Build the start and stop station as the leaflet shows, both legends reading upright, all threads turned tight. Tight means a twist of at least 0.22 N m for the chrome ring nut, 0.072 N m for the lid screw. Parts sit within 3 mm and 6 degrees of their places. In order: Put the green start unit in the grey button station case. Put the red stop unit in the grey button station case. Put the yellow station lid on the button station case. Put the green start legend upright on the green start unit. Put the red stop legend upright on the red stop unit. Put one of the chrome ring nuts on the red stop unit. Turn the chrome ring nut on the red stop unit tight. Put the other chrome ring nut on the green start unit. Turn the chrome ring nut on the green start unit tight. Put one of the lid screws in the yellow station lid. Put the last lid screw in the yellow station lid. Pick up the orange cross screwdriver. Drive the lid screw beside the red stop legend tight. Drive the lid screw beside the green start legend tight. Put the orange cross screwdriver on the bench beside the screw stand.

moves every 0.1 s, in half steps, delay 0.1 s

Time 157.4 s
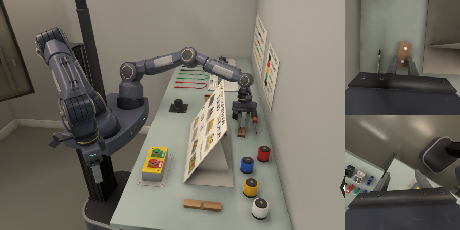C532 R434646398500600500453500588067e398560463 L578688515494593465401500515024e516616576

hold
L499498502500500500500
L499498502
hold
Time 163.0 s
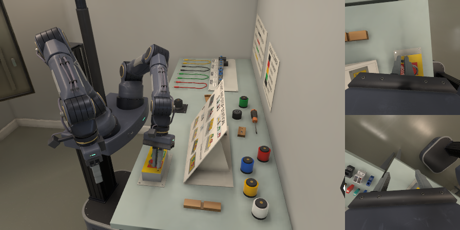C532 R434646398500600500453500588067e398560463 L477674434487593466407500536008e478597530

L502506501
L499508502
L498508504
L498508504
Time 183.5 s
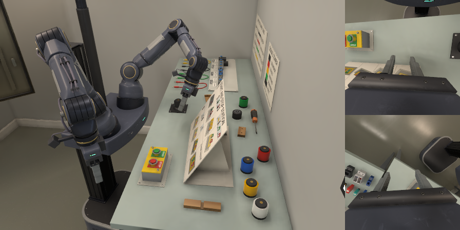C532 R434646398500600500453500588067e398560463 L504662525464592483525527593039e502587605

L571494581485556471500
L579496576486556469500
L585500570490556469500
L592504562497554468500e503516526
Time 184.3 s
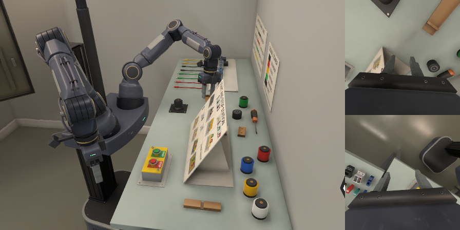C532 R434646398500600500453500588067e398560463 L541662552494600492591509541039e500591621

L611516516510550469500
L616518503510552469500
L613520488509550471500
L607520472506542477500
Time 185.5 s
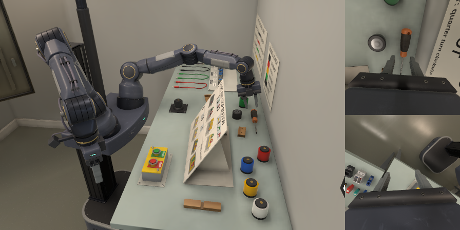C532 R434646398500600500453500588067e398560463 L594673540524597497596476485039e517616589

hold
hold
L497498501
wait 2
L499504502
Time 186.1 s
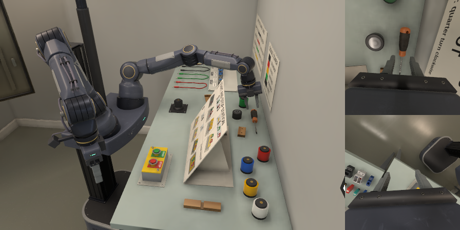C532 R434646398500600500453500588067e398560463 L595673539524597497596476485039e518617588

L502514501
L507532499498502499500
L512546499
L513554500498502499500
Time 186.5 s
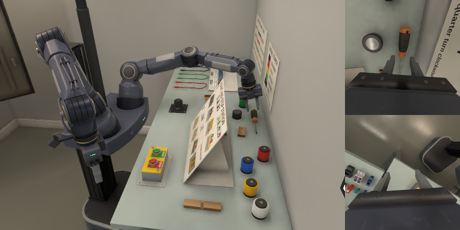C532 R434646398500600500453500588067e398560463 L596678539524597496596475484039e518618587

L512552499
L509544500
L506534501
L504524500
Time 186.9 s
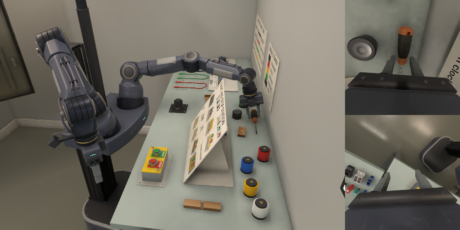C532 R434646398500600500453500588067e398560463 L599688538524597496595475484039e519625585

L503514499
L502506501
L499502502
hold
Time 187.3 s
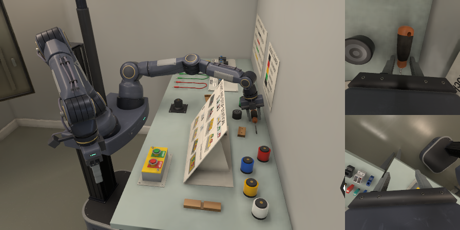C532 R434646398500600500453500588067e398560463 L600691538525597496595475484039e519628583

L497498503500500500461
L498498504
hold
hold
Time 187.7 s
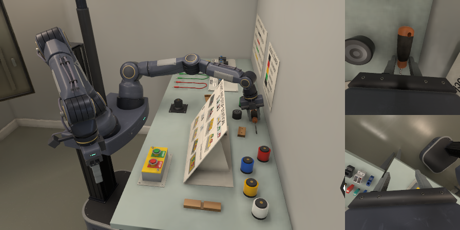C532 R434646398500600500453500588067e398560463 L600691538525597496595475484029e519628583

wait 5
L496500500
hold
hold
hold
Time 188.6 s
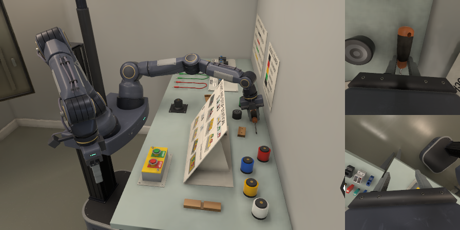C532 R434646398500600500453500588067e398560463 L599691538525597496595475484028e519627584

L497488501
L497474501
L499446502
L499424502
L499400502
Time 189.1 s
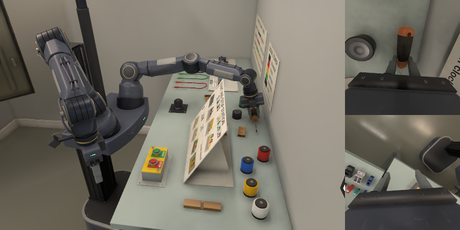C532 R434646398500600500453500588067e398560463 L599687538524597496595475484028e519625583

L496388500497496501500
L485384504491484505500
R499496502500500500489 L471388506488472508500e488458501
R499488502 L450402512482460511500
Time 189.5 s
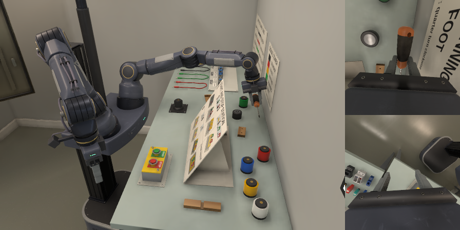C532 R434646398500600500453500588067e398560463 L599665538523597494596476489028e517615580

R499474502 L429418516479450517500
R498452504500496500500 L410440523477442522500
R498432504500492500500 L398464521478442525500
R502410510500478500500 L390484524478440529500
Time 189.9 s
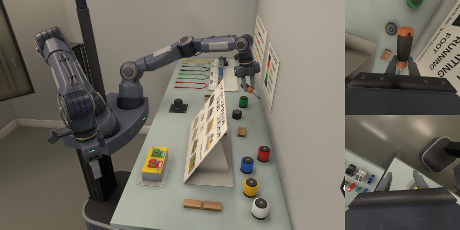C532 R434641398500600500452500588056e397560464 L586647540516598487596487525028e513604593

R507398519500464500500 L384494523477440531500
R515402535500452500500 L384500523480442535500e460474592
R522412552500444500500 L384500523480444539500e457478584
R533434572500440500500 L384500522481446542500e454480576
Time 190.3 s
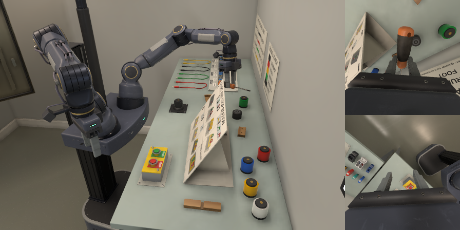C532 R435622402500600500433500574056e394558468 L563645545504597477578512562028e505596614

R538454586500440500500 L384498522483446543500e447476572
R541474594500440500500 L384498522484448545500
R542488594501442498500 L387496521485450548500
R544496595503442499500 L386496518485454552500
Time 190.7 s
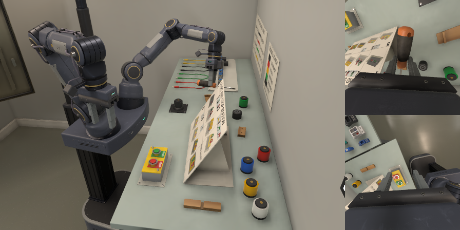C532 R443611419500600499408500539056e388558474 L540645550487592463542538582028e494590629

R544498595502442501500 L385496511485456552500e439484551
R545498598500440500500 L384496497486458555500e445488543
R543498597501442498500 L388494481487460556500e455490530
R543498597503442499500 L397492457488462559500e476498518
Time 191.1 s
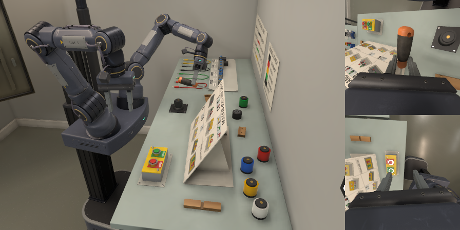C532 R453610439500600499400500497056e384558475 L516644552469580448497554584028e482586639

R544498595502440501500 L408492433488464560500
R545498598500440500500 L421490413486466564500
R545498598501440498500 L437488403488470565500
R545498598503440499500 L451488396490474566500e571550480
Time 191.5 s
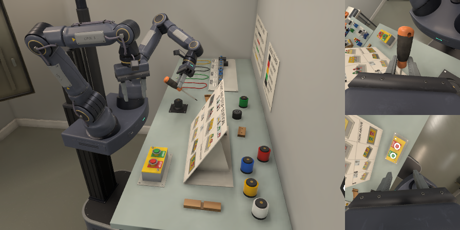C532 R463610459500600499410499456056e386559472 L497643540455559433454549574028e481587641

R544500595502442501500 L459490393490476566500e581564473
R543502597500450500500 L458490390490478566500e585574464
R541506592501460498500 L460488391489482563500
R533514577503474499500 L461490394490486555500
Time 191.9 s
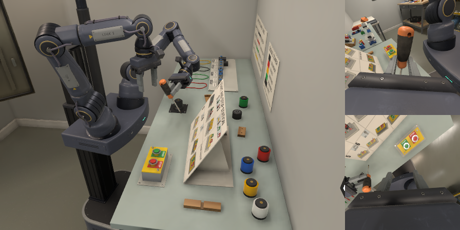C532 R473610478499600499435499424056e396559468 L488640518446531422425525561028e496598635

R524522557503486499500 L464492397493490543500
R512524532 L469496411496494527500
R503520512 L472498428498496514500
L481500450499498506500
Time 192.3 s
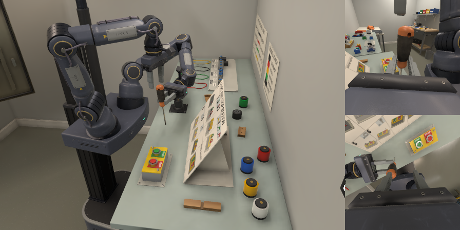C532 R479614491500600500445500416056e404559466 L481639498445510417417502556028e510612622

R497502501500500500500 L488500468
L495500487
R497500501
hold
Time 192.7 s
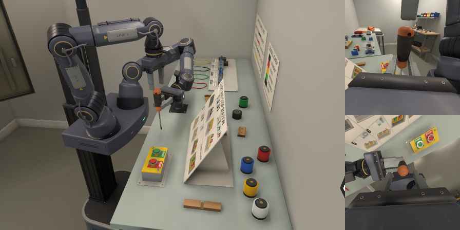C532 R479616491500600500445500416056e405559466 L478639490445508417416500555028e513615615

hold
R498498499
hold
R498498499
hold
R496500498
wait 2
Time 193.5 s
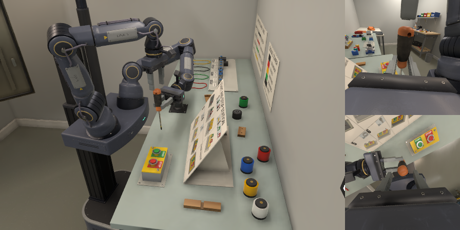C532 R479616491500600500445500416056e404559466 L478639490445508417416500555028e513615615

hold
R499506502
R499518502
R499538502
R498552504
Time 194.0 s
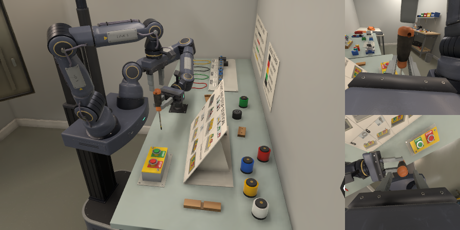C532 R479618491500600500445500416056e404559466 L478639490445508417416500555028e513615615

R497554503
R497550501
R498542499
R498534499
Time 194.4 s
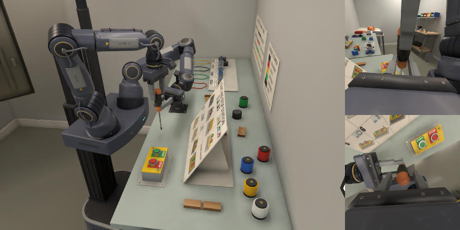C532 R479629491500600500445500416056e405559466 L478639490445508417416500555028e513615615

R497522501
R497514501
hold
hold
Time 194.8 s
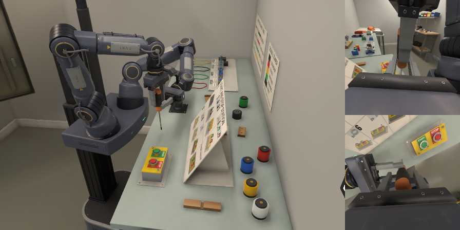C532 R479634491500600500445500416056e407559465 L478639490445508417416500555028e513615615

hold
R497498501500500500460
R497498501500500500460
R499498502498500499460
hold
R497500501500500500460
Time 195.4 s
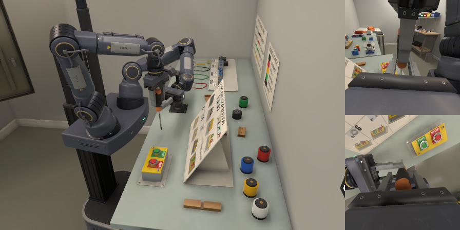C532 R479634491500600499445500416046e407559465 L478639490445508417416500555028e513615615

R498500499500500500461
R497500501
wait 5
L498498499500500500528
hold
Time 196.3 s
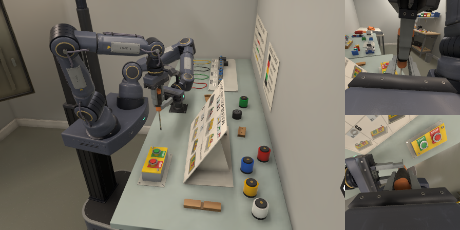C532 R479634491500600499445500416032e407559465 L478639490445508417416500555028e513615615

hold
hold
hold
hold
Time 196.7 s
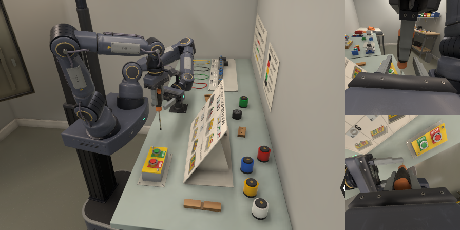C532 R479634491500600499445500416032e407559465 L478639490445508417416500555056e513615615

L499498506
L506498516
L518496533
L531494552e480496548
L543492568
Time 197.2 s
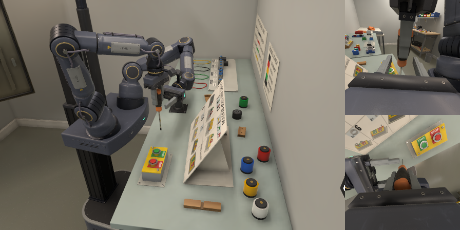C532 R479634491500600499445500416032e407559465 L480638493445508417416500555056e512614618

L554490584
L552490583
L542492572
R498498499 L529494551
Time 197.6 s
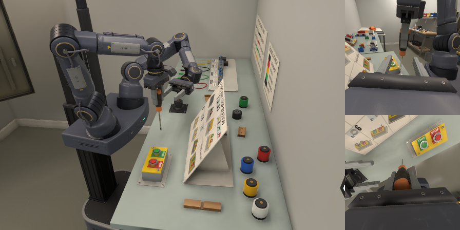C532 R479634491500600499445500416032e407559465 L491637509446508416416500555056e505610631

L520496533
L511498518
hold
L497498501
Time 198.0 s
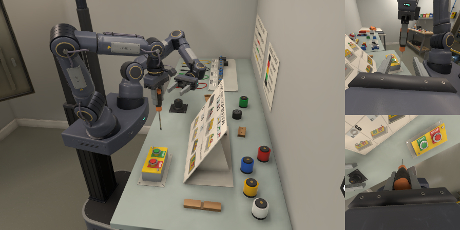C532 R479634491500600499445500416032e407559465 L496636517446508417416500555056e501609636

hold
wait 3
L497498497
hold
hold
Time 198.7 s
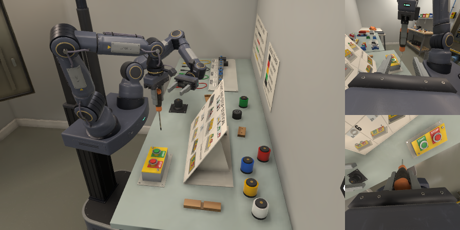C532 R479634491500600499445500416032e407559465 L496636517445508417416500555056e501609636

hold
R498498490
R497498477 L497500501
R496498456
R496498437
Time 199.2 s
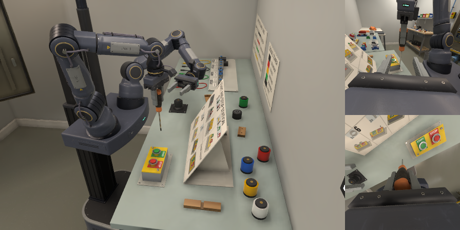C532 R479634489500600499445500416032e406559465 L496636517445508417416500555056e501609636

R496498417500502500500
R497498402
R497498393500502500500
R497498393
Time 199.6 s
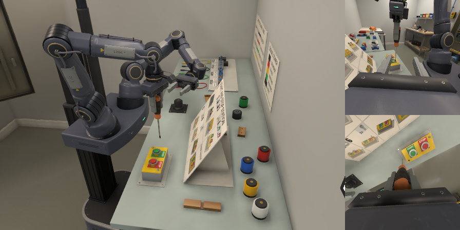C532 R479634473500600500445500417032e402559465 L496636517445508417416500555056e501609636

R496500395500502500500
R496502395
R495506405
R497510421500502500500
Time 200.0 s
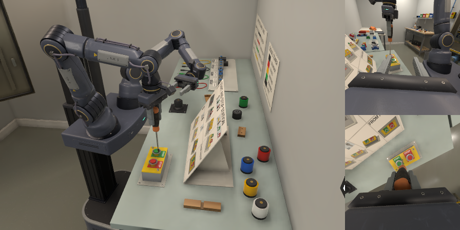C532 R478634451500600500444500417032e402560464 L496636517445508417416500555056e501609636

R496516441
R497522459
R497522479
R499516493
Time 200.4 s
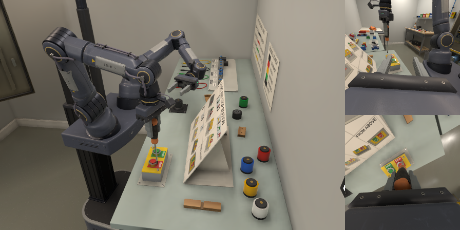C532 R478638437500600501443500418032e405561461 L496636517445508417416500555056e501609636

R499508502
hold
hold
hold
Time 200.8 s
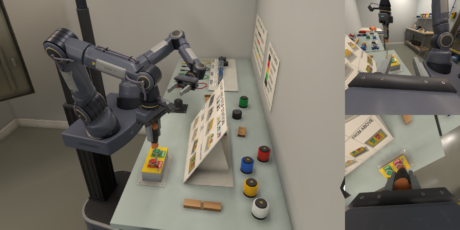C532 R478640436500600500443500418032e406561460 L496636517445508417416500555056e501609636

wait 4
R499502502
R502510501
R500512500
R498510499
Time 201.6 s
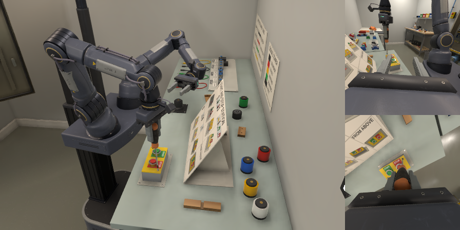C532 R478641436500600501443500418032e406561460 L496636517445508417416500555056e501609636

R498506499501520498500
R499506502501558498500
R499506502501588498500
R502506501500598500500
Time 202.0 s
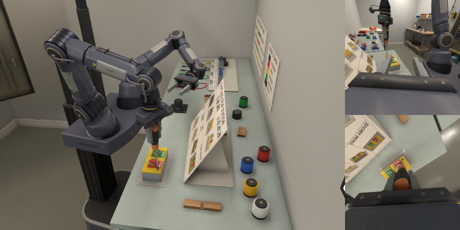C532 R478642436500600500429500429032e407561460 L496636517445508417416500555056e501609636

R502504501500602500500
R501504503498602499500
R497504501499602497500
R498504499499600497500
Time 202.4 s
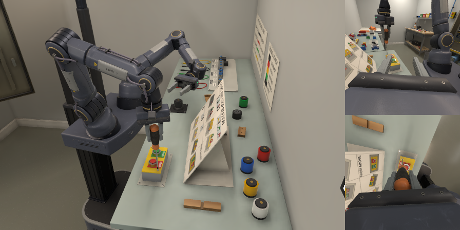C532 R478643437500600500400500492032e408561461 L496636517445508417416500555056e501609636

R501504498500600500500
R499504497500600500500
R499504497500600500500
R497504497500602500500
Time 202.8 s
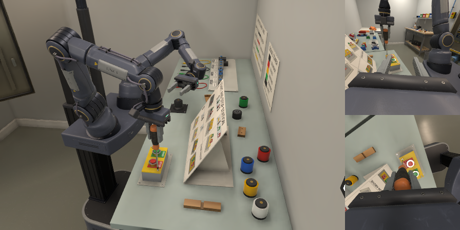C532 R479643436500600500419500558032e408561461 L496636517445508417416500555056e501609636

R501504498499600502500
R499504497499600502500
R499504497499602502500
R494504499498600499500
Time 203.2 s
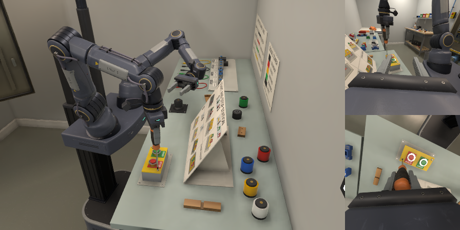C532 R479643436500600500478500598032e409561462 L496636517445508417416500555056e501609636

R494504499498600499500
R495504497500600500500
R495504497502602501500
R496506498501602503500
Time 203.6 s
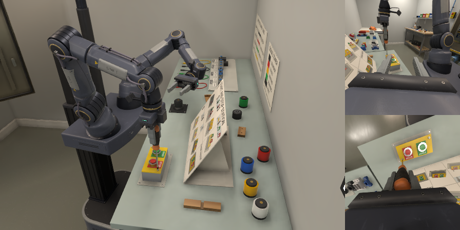C532 R479643436501600499546500589032e409560463 L496636517445508417416500555056e501609636

R495504502499600502500
R493504501500602500500
R493504501500602500500
R496506500502600501500
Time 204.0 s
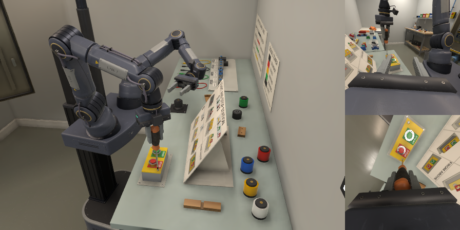C532 R478643435500600499593500537032e409560464 L496636517445508417416500555056e501609636

R495506502502602501500
R495504502502602501500
R495504502502602501500
R497504503502602501500
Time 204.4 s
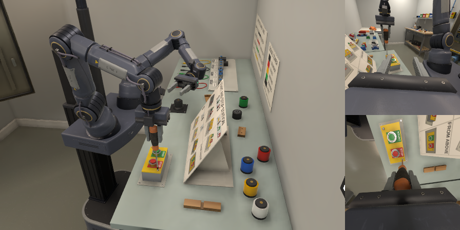C532 R478643435500600499595500467032e410559465 L496636517445508417416500555056e501609636

R497504503502598501500
R497504505500574500500
R497504505500552500500
R496504505501538498500
